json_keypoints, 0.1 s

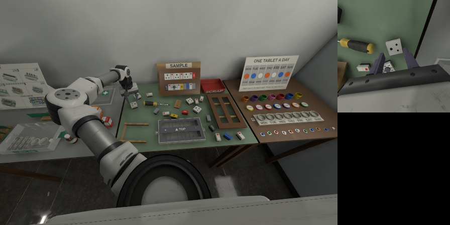R 818 208 69, -1 0 -100, -33 94 1, 51. Base. Head -4 53. Camera 244 -6 650, 61 -5 -79, -8 -100 0
{"arm": {"points": [819.7, 207.6, 189.3, 830.0, 174.5, 69.0, 806.5, 241.6, 69.6]}, "base": [0.0, 0.0, 0.000], "head": [-0.076, 0.917]}

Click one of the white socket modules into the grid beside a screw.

{"arm": {"points": [821.9, 211.5, 183.3, 833.8, 178.5, 63.2, 809.1, 245.2, 63.5]}, "base": [0.0, -0.1, 0.000], "head": [-0.079, 0.917]}
